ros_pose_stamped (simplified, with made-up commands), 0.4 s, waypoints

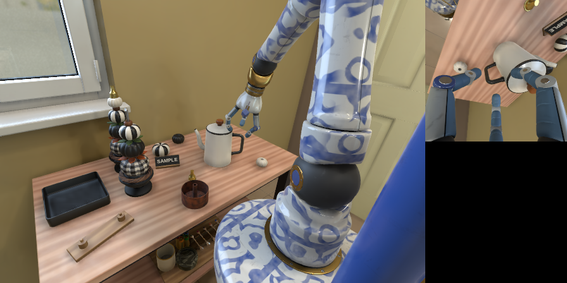R 439 -176 939, 26 1 -96, 96 8 26, 61, tips 0 -38 147, 33 19 146, -33 19 146. Base. Camera -50 359 1258, 68 -56 -47, -62 -78 4
pose: {position: {x: 0.4385, y: -0.1759, z: 0.9388}, orientation: {x: 0.671, y: 0.729, z: 0.093, w: 0.095}}
gripper: {position: 0.0607}
thumb: {thumb_x: 0.0000, thumb_y: -0.0384, thumb_z: 0.1467}
index: {index_x: 0.0332, index_y: 0.0190, index_z: 0.1462}
middle: {middle_x: -0.0332, middle_y: 0.0193, middle_z: 0.1464}
base: {forward: 0.0000, left: 0.0000, turn_left: 0.000}

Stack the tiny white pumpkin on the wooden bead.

pose: {position: {x: 0.3708, y: -0.2758, z: 0.8255}, orientation: {x: 0.699, y: 0.695, z: 0.118, w: 0.119}}
thumb: {thumb_x: 0.0000, thumb_y: -0.0377, thumb_z: 0.1465}
index: {index_x: 0.0327, index_y: 0.0193, index_z: 0.1462}
middle: {middle_x: -0.0331, middle_y: 0.0188, middle_z: 0.1463}
base: {forward: 0.0000, left: -0.0002, turn_left: 0.000}
